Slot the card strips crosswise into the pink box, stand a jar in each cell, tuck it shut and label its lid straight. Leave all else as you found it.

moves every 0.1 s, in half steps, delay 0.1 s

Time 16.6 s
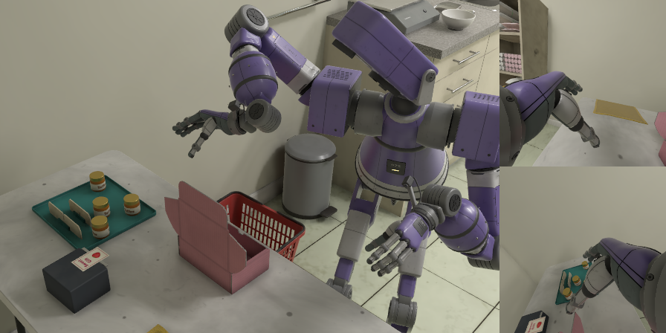C532 R464684571424559473460491591096t515488623i521606624m504606625r487607622e503629625 L573710493422561484515542589096t515512623i521394624m504394625r487393622e664747539

hold
R500496500 L500496500
R500486500e501488502 L500486500e488494511
R500474500e501474502 L500472500e481484520
R501462502e501462502 L500462500e481472523
R501452502498500501500e503458505 L500454500e480464514
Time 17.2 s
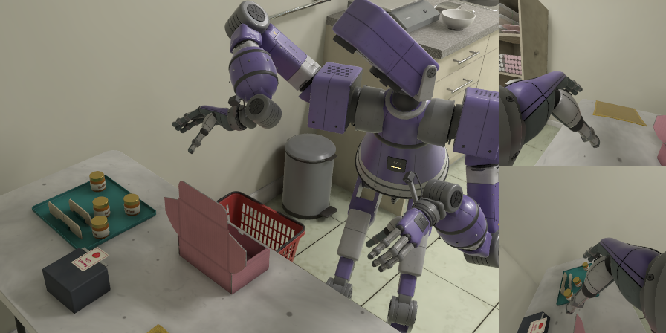C532 R465681571424559473460491591096t515488623i521606624m504606625r487607622e503626625 L573707493422561484515542589096t515512623i521394624m504394625r487393622e662745540

R500444500e507454508 L500442500498500501500e478460506
R500444500e506452506 L500442500e479458503
R500452500e504456502 L500450500e487460505
R500458500e501458502 L500458500e493460508
R500456500e501458502 L500456500e493458508
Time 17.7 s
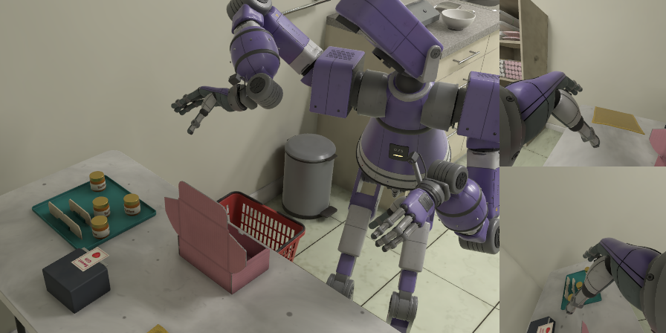C532 R465667571423558472460491591096t515488623i521606624m504606625r487607622e505614626 L573692493422560484515543589096t515512623i521394624m504394625r487393622e657735542

R500456500e501458502 L500458500e493458508
R500458500e501458502 L500458500e497458511
R501460502e500456500 L500458500e499456510
R501456502e501454502 L500454500e496454509
R500454500498500501500e501452502 L500454500e498454513
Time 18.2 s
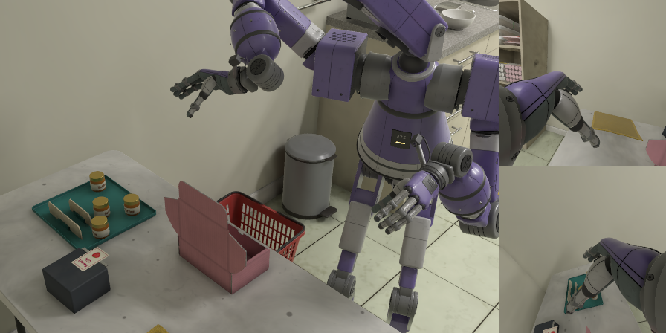C532 R465655571423558472460491591096t515488623i521606624m504606625r487607622e505603627 L573681493422560484515543589096t515512623i521394624m504394625r487393622e656724544

R500454500e502452499 L500456500e499452514
R500458500e502452499 L500458500e500452516
R500458500e501452497 L500458500e501452518
R500462500502500499500e501450495 L500462500e504450523
R499472498e500452488 L500474500e508452530
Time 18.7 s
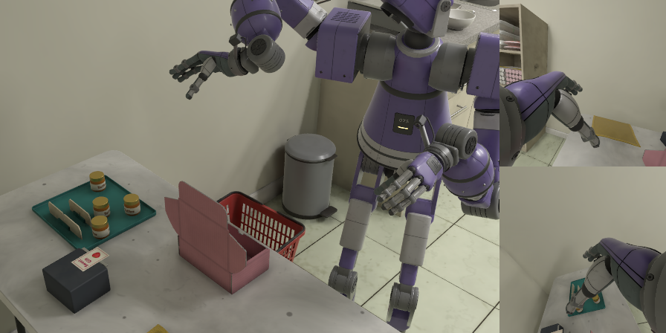C532 R465644571423557472461492592096t515488623i521606624m504606625r487607622e505591626 L573669493422560484515543589096t515512623i521394624m504394625r487393622e655711548

R498486497e499466487 L500488500502500499500e505468529
R498500497502500499500e499486489 L500504500e499488519
L500506500502500499500
hold
L500492500
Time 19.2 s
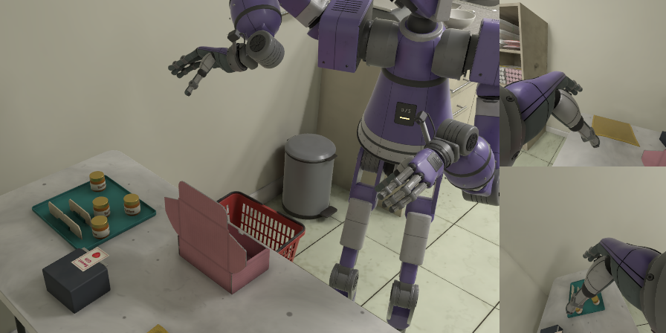C532 R464642570424559473461491591096t515488623i521606624m504606625r487607622e505584623 L573668493422561485515542590096t515512623i521394624m504394625r487393622e656705553

hold
hold
Rr500498500
Ri501500500m501500500r500475500
Ri502500500m502500500r501445484
Ri502500500r502441459
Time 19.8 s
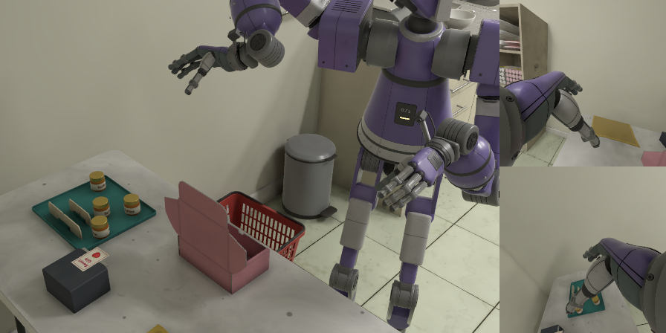C532 R464641571423558473461491591096t515488623i522605624m504606625r487591622e505583624 L573667493422561484515542590096t515512623i521394624m504394625r487393622e656705553

R500500500r503462446
Rr501489464
Rr501498484
Rr500500495
hold
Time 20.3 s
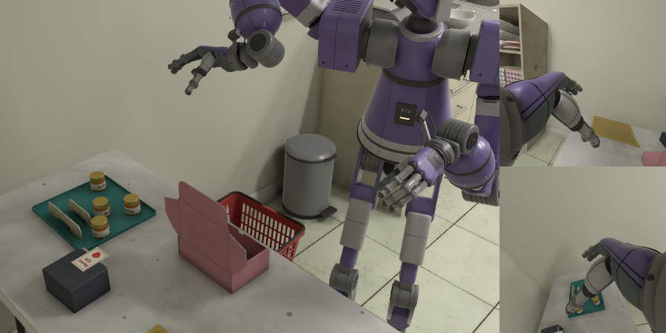C532 R464641571423558473461491591096t515488623i523606624m506606625r490540568e505584624 L573667493422561484515542590096t515512623i521394624m504394625r487393622e656705553

Lr500503501
Li501500500m501500500r500525500
Li502500500m502500500r501555484
Li502500500r502559458
Lr503538446
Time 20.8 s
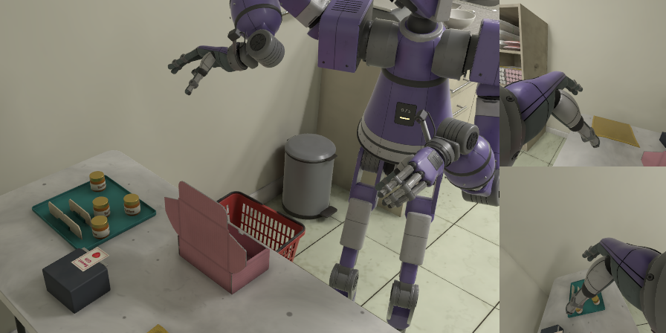C532 R464641571423558473461491591096t515488623i523606624m506606625r490541566e505584624 L573667493422561484515542590096t515512623i522395624m505394625r488436615e656705553

Lr501511464
Lr501501484
Lr500500495
hold
R502502499499500498500
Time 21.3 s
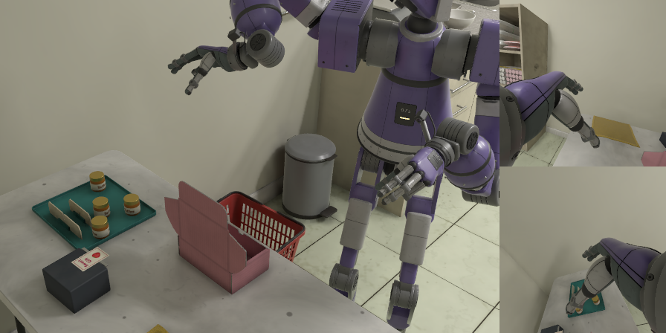C532 R464641571423558473461491591096t515488623i523606624m506606625r490541566e505584624 L573667493422561484515542590096t515512623i523394624m506394625r490459567e656705553

R502506496495500496500
R505510493491500492500
R508516486484500488500
R511522482478502485500
R515526478473502481500
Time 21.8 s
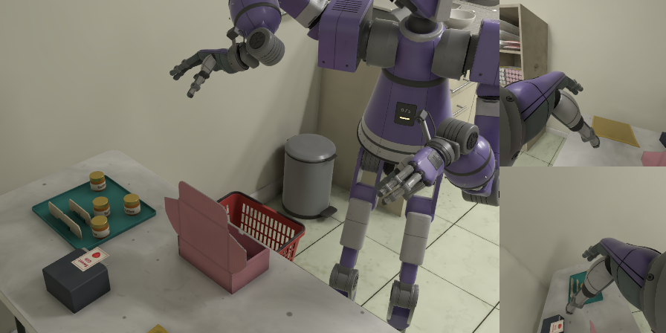C532 R466644569427561469460499592096t515488623i523606624m506606625r490541566e504585625 L573667493422561484515542590096t515512623i523394624m506394625r490460566e656705553

R519528473468504477500
R523528468464504472500e478542517
R528528464460506470500e475550521
R533528456454508464500e473556522
R538524453449510460500e476562523
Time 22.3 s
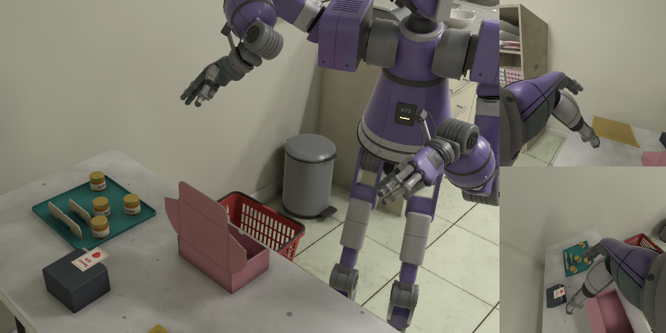C532 R472652560440564451469538587096t515488623i523606624m506606625r490541566e499594629 L573667493422561484515542590096t515512623i523394624m506394625r490460566e656705553

R541514451445512456500e478568526
R545506449442514450500e480574525
R545492446439516445500e481582527
R546480448437518442500e484590525
R543466450433520435500e489600525
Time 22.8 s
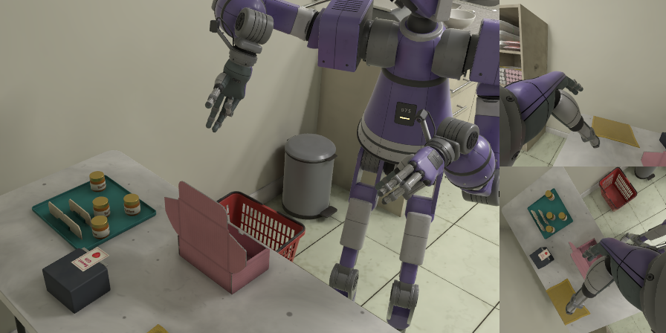C532 R485653545459554427507582556096t515488623i523606624m506606625r490541566e493612635 L573667493422561484515542589096t515512623i523394624m506394625r490460566e656704553

R538450458433522430500
R529436470432524426500
R523424480431522420500e509614516
R519424494433516414500e519612517
R523434508438504407500e528612516
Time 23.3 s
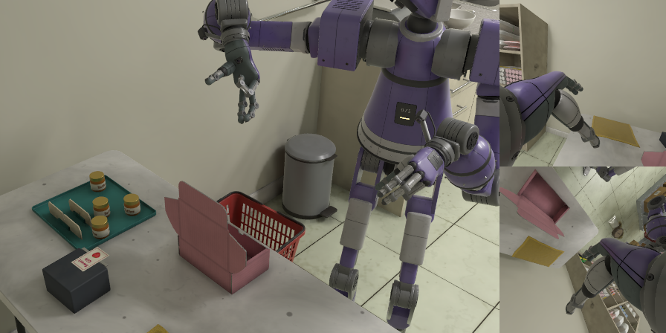C532 R493638536468530410564577503096t515488623i523606624m506606625r490541566e492639640 L573667493422561484515542590096t515512623i523394624m506394625r490460566e656705553

R529442518437494402500e539616517
R526452529441486405500e548610516
R511454540441486409500e556602517
R488454548443490408500e561592518
R465456552447496406500e561576518
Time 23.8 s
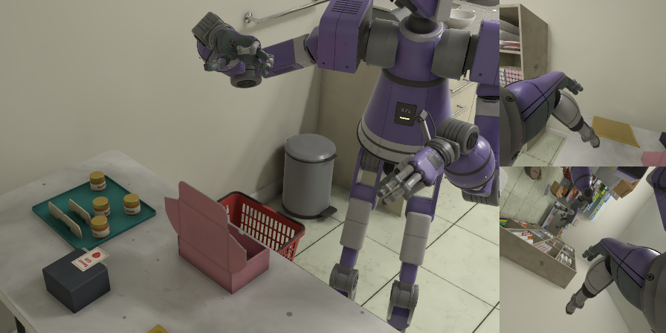C532 R499621543485495401598489486096t515488623i523606624m506606625r490541566e503666645 L573667493422561484515542590096t515512623i523394624m506394625r490460566e656705553

R444464551454500402500e558560520
R428482543462502397500e550548520
R414502535473502396500e546536520
R406530526481502394500e543530519
R403558520487502392500e543526519
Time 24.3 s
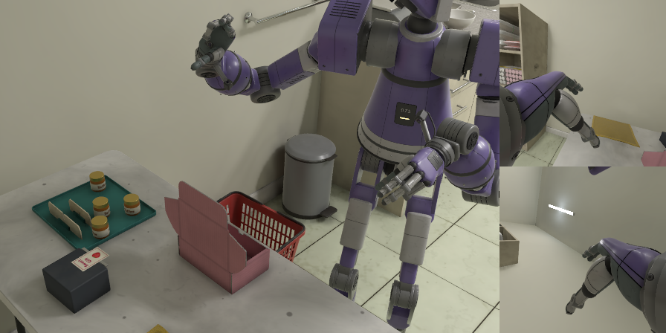C532 R480615555470481406550413502096t515488623i523606624m506606625r490541566e516681650 L573667493422561484515542589096t515512623i523394624m506394625r490460566e656705553

R409588515494500393500e543524519
R422610512500498394500e542520522
R438632508504496394500e544518521
R461644504508494401500e541516520
R479646503514494407500e538510518
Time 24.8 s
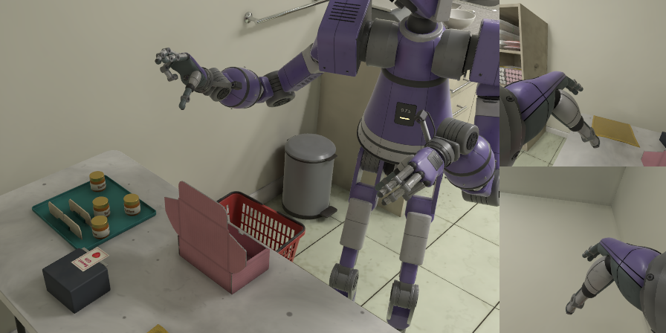C532 R461639558466508406466406504096t515488623i523606624m506606625r490541566e527687655 L573667493422561484515542590096t515512623i523394624m506394625r490460566e656705553

R490646503525494419500e528506516
R498624508537492440500e512498514
R497598515547490462500e498492508
R496568521552486482500e486488503
R498546524551482496500e478484501
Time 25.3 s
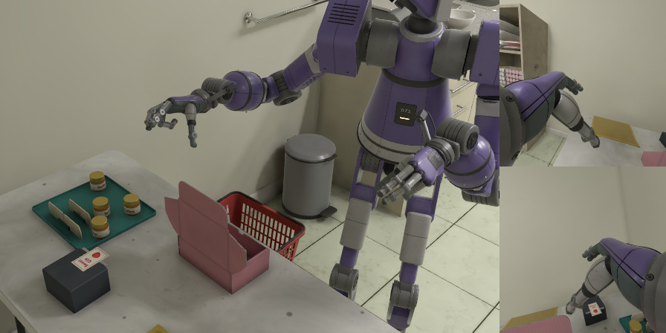C532 R458676561490551415417448479096t515488623i523606624m506606625r490541566e533687659 L573667493422561484515542589096t515512623i523394624m506394625r490460566e655705553

R500536528549478505500e476484502
R504524528543474508500e475482500
R509516527538472506500e477484499
R513510527533470506500e478484498
R517508525529470506500e481486499
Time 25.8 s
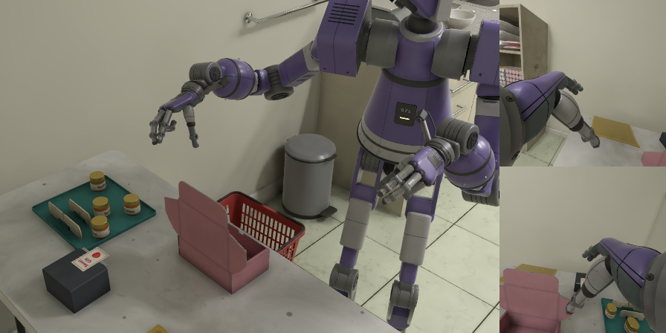C532 R460684569503580440427460444096t515488623i523606624m506606625r490541566e527683659 L573667493422561484515542590096t515512623i523394624m506394625r490460566e655705553

R517502525525472507500e484486500
R517500522519474505500e486488499
R514496520515476505500e488490500
R513498515512480505500e488490500
R510498513509484504500e491492500
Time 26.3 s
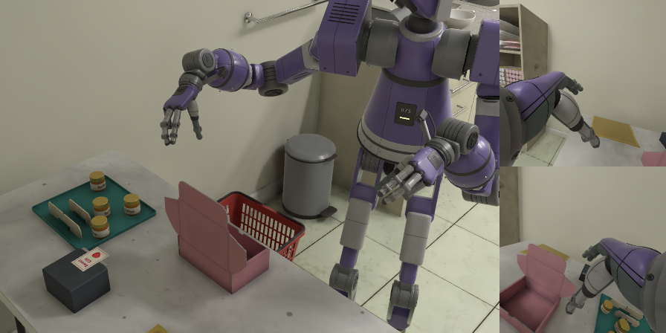C532 R464685575509589456444468423096t515488623i523606624m506606625r490541566e523680659 L573667493422561484515542590096t515512623i523394624m506394625r490460566e656705553

R508498509506488503500e493494499
R506498506504492500500e495496499
R502498503502496499500
hold
R500500500
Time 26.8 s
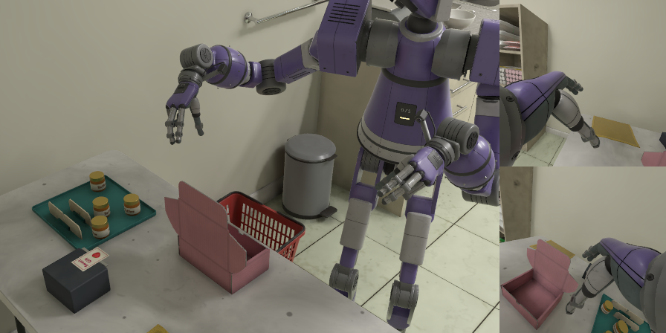C532 R466684578512592462453472416096t515488623i523606624m506606625r490541566e522679659 L573667493422561484515542589096t515512623i523394624m506394625r490460566e656705553

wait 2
Rt500505501i500491501m500494500 L508508502499502498500t500495501i500509501m500506500e525498495
Rt500511501i500486501m500489500 L521518504500504496500t500489501i500514501m500511500e544498496
Rt500511501i501486501m500488500 L541536507500506491500t500489501i501514500m500512500e568498507
Rt500512500i501489500m500488500 L559552510499510487500t500488500i501511500m500512500e589496518
Rt500512500i500489500m500488500 L570564513497512483500t500488500i500512500m500512500e607488526
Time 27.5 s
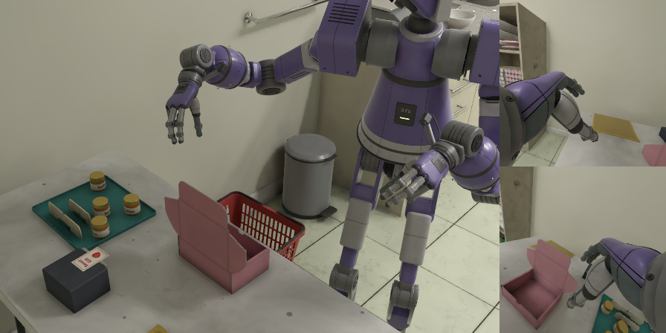C532 R466685578512592462453472416086t515496624i523594625m506598625r490541566e522679659 L576670493423562486517542589086t515504624i523406625m506402625r490460566e663704553

Rt500512500i500489500m500488500 L577572514499514482500t500488500i500513500m500512500e615480531
Rt500513500i500489500m500488500 L578572516499514482500t500487500i500512500m500512500e616468533
Rt500511500i500488500m500488500 L578572516499514482500t500489500i500512500m500512500
Rt500510500i500487500m500488500 L577570514498514480500t500490500i500510500m500512500
Rt500509500i500488500m500488500 L579574513498514480500t500491500i500505500m501511500
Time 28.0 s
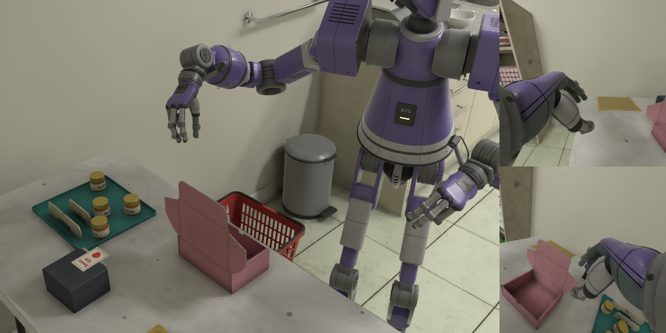C532 R466684578512592462453471417046t515516624i524575626m506578625r490541566e522679659 L597689498433574493535539585045t515484624i524426625m506422625r490460566e692698561

Rt500509500i500494500m500489500 L579574513498514480500t500491500i500503500m501505500
Rt500510500i500496500m500495500 L577572514499514482500t500497500m500503500
Rt500502499i500496499m500498499 L575572515499514482500i500501500
Rt501515496i499490497m500492497r500500498 L575570515499512482500t500495499i499504499m500505499r500500499
Rt500502500i500500499m501498500r500499500 L562560513498510485500t500498500i500501500m500501500r500501500
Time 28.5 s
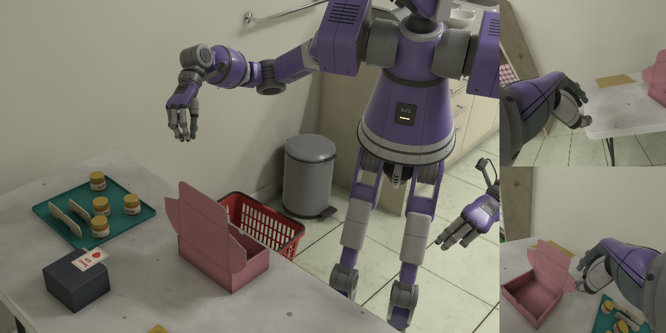C532 R466685578512592462453472417020t515528624i524563626m506565625r490541566e522679659 L618709502446584499551533579028t515475624i524433625m506432625r490460566e716680567

Rt501511498i499496499m500496499r500500499 L547544510500508488500t500495499i500502499m500502499r500501500
Rt499495502i500505502m500503502r500500501 L528528505500506491500t500501500i500498500m500498500r500500501
Rt500497501m500502501 L513512502
hold
hold
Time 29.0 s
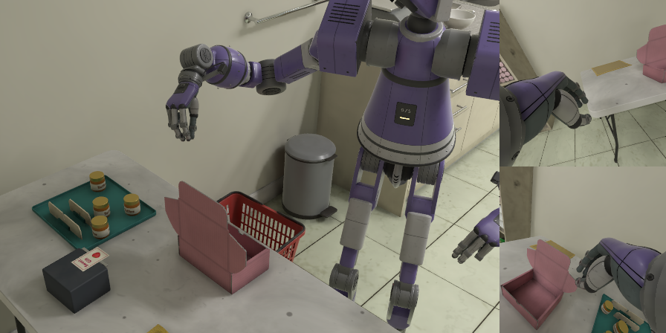C532 R466685578512592462453472417011t515534623i523560625m506561625r490540565e522679659 L629719504454589502559529575023t515472624i523434625m506434625r490460566e723669566

L500500500
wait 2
B500499500
B501496499
B502492497
B502487495
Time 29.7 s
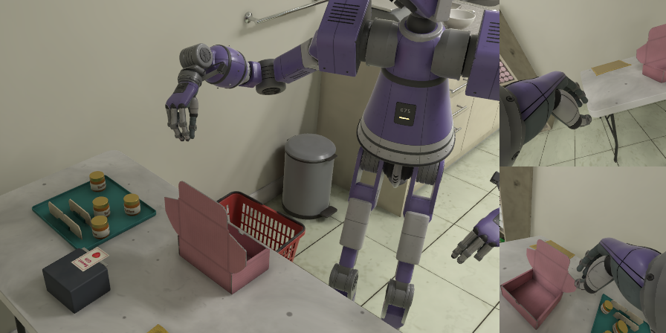C532 R465684578512592462453472417016t515532624i523562626m506563625r490540566e521679659 L628719504454589502559529575025t515473624i523433625m506433625r490460566e723668566

B503483493
B504479492
B505475491
B505471490
B506469489
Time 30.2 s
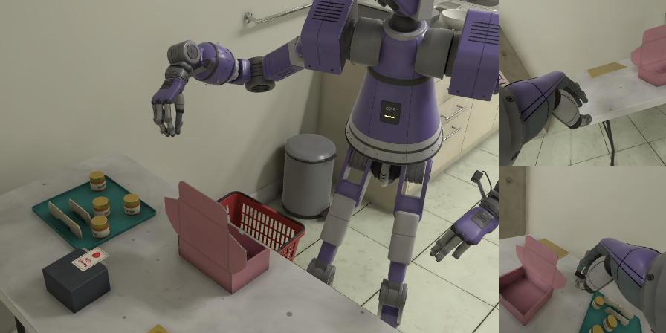C532 R454684585511592462450472418016t515532624i523562626m506563625r490540566e513679663 L615719506454589503561529574025t515473624i523433625m506433625r490460566e712668565

B506467488
B507464486
B507462486
B507460485
B507460485
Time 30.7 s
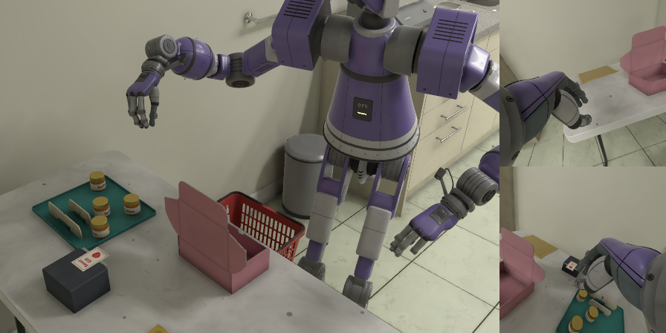C532 R435684596509592461447472420016t515532624i523562626m506563625r490540566e499679672 L592719510454589505565529571025t515473624i523433625m506433625r490460566e693669564

L500500500 B507460485
B507461486
B507461486
B507462486
B507464487
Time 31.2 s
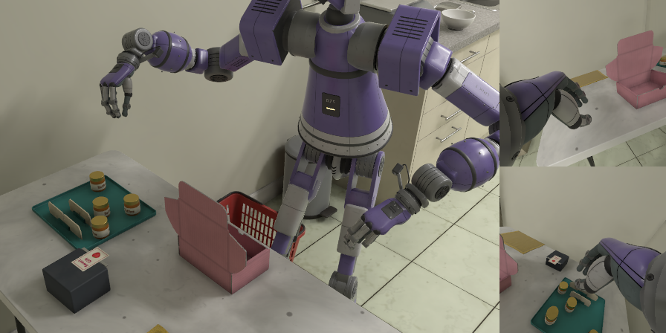C532 R414684610507592461442472423016t515532624i523562626m506563625r490540566e482679682 L566719516455589508568529567025t515473624i523433625m506433625r490460566e670669565

B506467488
B506470489
B505473490
B505476491
B504479492
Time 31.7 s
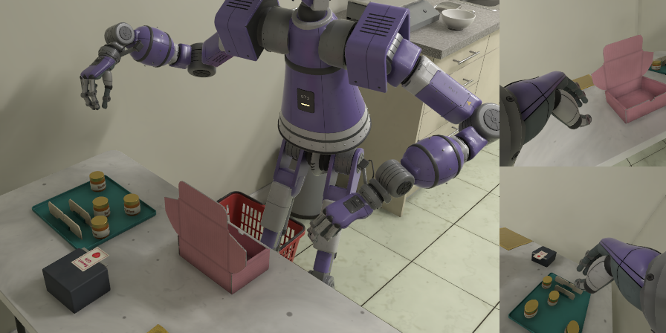C532 R398685622505592461439472426016t515532624i523562626m506563625r490540566e468679691 L546719521455589510571529564025t515473624i523433625m506433625r490460566e651669566

B503483494
B502487495
B501492497
hold
hold
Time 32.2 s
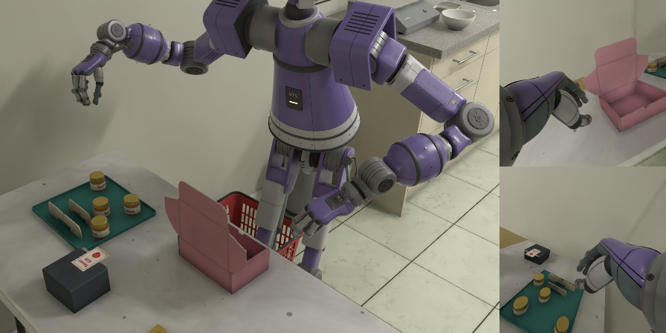C532 R391685627505592460438472427016t515532624i523562626m506563625r490540566e462679696 L538719524456589510572529563025t515473624i523433625m506433625r490460566e642669567

hold
hold
hold
R496508493502500499500
R490516483502500496500
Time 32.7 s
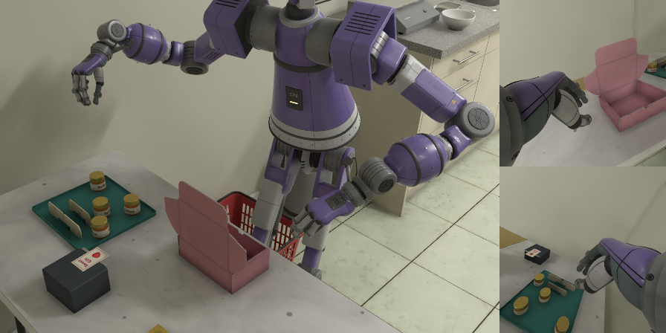C532 R392685627505592461438472427016t515532624i523562626m506563625r490540566e462679696 L538719524455589510572529563025t515473624i523433625m506433625r490460566e642669567

R481532467504502495500
R472546451505504493500
R465558439506504490500
R462564434507504489500
R460568430508504491500
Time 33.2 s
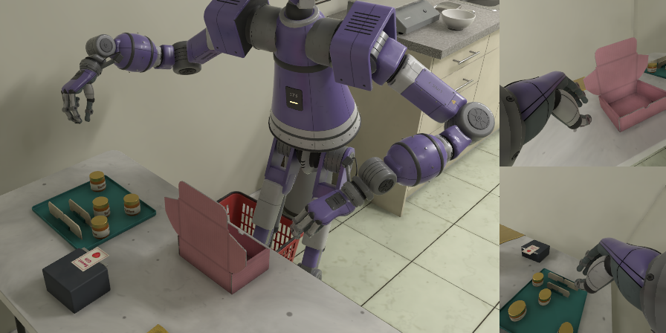C532 R386696616510593465435479427016t515532624i523563626m506563625r490540566e455678692 L538719524455589510572529563025t515473624i523433625m506433625r490460566e642669567

R459568429508504491500
R460568430508504491500
R461568432507504492500
R460572430507504492500
R461570432506504490500
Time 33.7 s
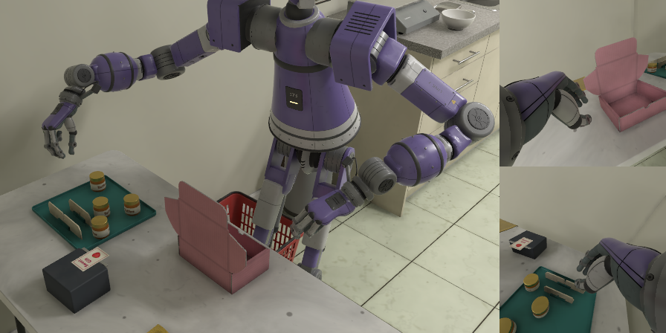C532 R376713598518594471431491428016t515532624i523563626m506563625r490540566e442676678 L538719524455589510572529563025t515473624i523433625m506433625r490460566e642669567

R466572436507504492500
R472572447505504493500
R482574464504502495500
R490572478
R497566490503500501500
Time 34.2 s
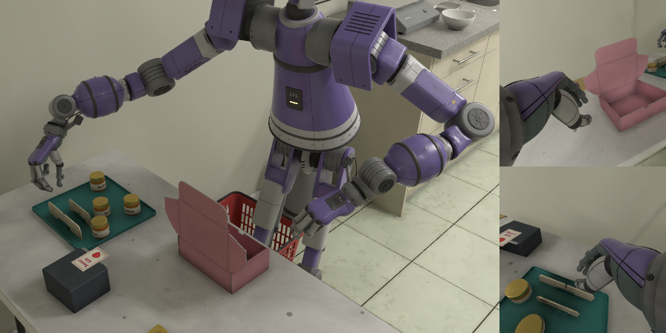C532 R369732586524594475429500429016t515532624i523563626m506563625r490540566e436678655 L538719524455589510572529563025t515473624i523433625m506433625r490460566e642669567

R498556497
R499538498
R500518500
hold
R500502500
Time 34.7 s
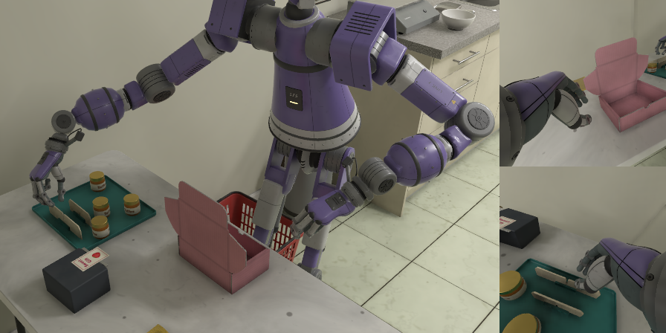C532 R368742585524594476429500429016t515532624i523563626m506563625r490540566e436680647 L538719524455589510572529563025t515473624i523433625m506433625r490460566e642669567

hold
R500500500
hold
hold
R502510499
R503520498
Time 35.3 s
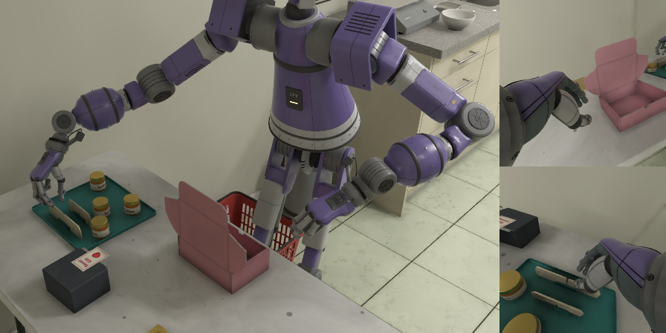C532 R368743585524594476429500429016t515532624i523563626m506563625r490540566e436680647 L538719524455589510572529563025t515473624i523433625m506433625r490460566e642669567

R505534497
R503542498
R502538499
R500528500
R500514500
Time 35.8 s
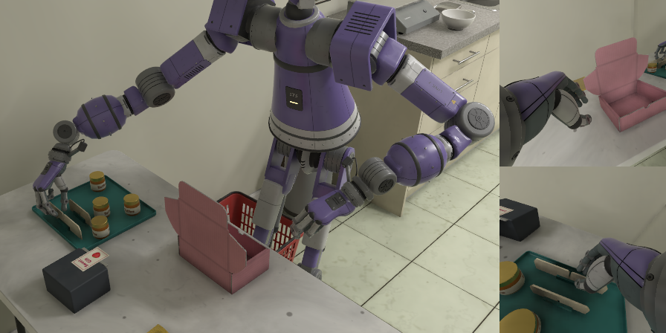C532 R369751584524594476429500429016t515532624i523563626m506563625r490540566e436680641 L538719524455589510572529563025t515473624i523433625m506433625r490460566e642669567

hold
hold
Rt500502500i500496500m500497500
Rt500504500i500494500m500495500
Ri500494500m500495500
Rt500504501i500493500m500495500
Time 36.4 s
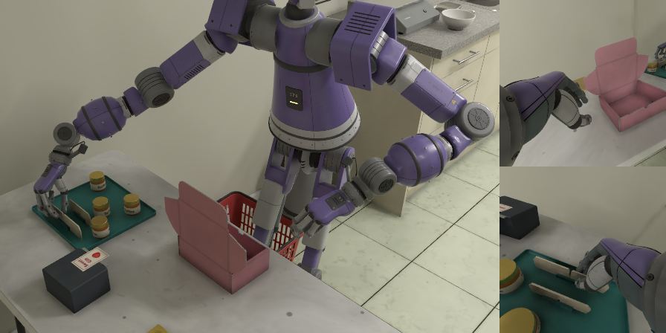C532 R369753584524594476429500429010t515534624i523558626m506559625r490540566e436680639 L538719524455589510572529563025t515473624i523433625m506433625r490460566e642669567

Rt500503501i500494500m500495500
Rt499504500i500494499m500495500
Rt499506499m500495499
Rt500506498i500496499m500499499
Rt501513496i498494498m500496498r500500498
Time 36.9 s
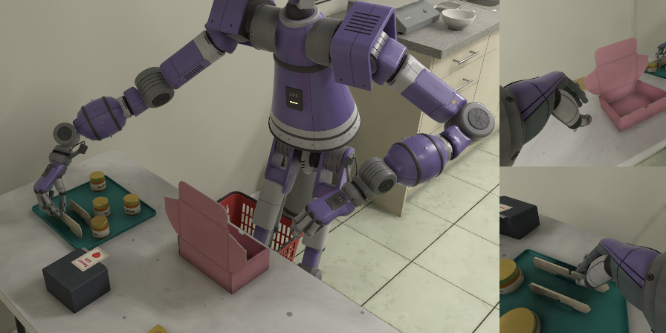C532 R369753585524594476429500429000t515537625i524552626m506553626r490540566e436680639 L538719524455589510572529563025t515473624i523433625m506433625r490460566e642669567

R500490500t502518493i497490496m499493496r500500497
R500476500t502519492i497489495m499492495
R500462500t502520492i497489495m499492495r500500497
R503452501m499492496r500500497
R516436500t503519493i497489496
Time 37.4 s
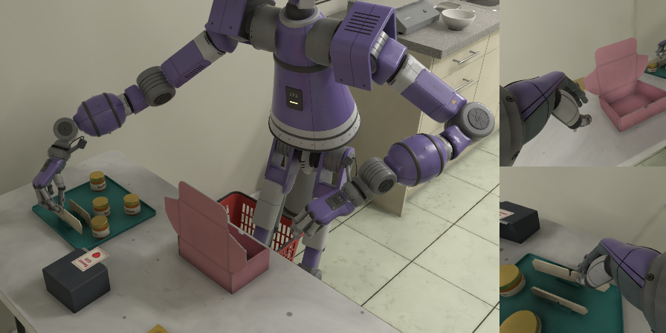C532 R369747584524594476429500429000t515539624i524551626m506553624r490540562e437681644 L538719524455589510572529563025t515473624i523433625m506433625r490460566e642669567

R535428501499498498500r500501497
R567440501
R597460500499496498500
R615478499499494498500r500501497
R613486500497494499500
